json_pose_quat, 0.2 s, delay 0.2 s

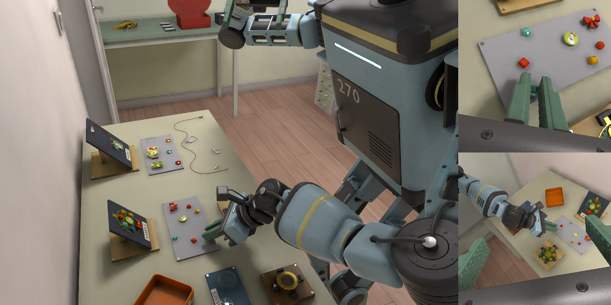R 350 -124 1253, 43 73 -53, 85 -52 -2, 110. L 515 82 831, 61 -40 -69, -54 -84 1, 11. Camera 625 614 1429, -24 -79 -56, -96 29 0
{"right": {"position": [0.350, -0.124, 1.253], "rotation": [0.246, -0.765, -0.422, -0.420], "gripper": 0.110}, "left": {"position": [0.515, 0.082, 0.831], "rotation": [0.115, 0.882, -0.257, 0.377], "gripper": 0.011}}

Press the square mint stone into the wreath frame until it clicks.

{"left": {"position": [0.488, 0.067, 0.848], "rotation": [0.076, 0.904, -0.163, 0.387], "gripper": 0.000}}
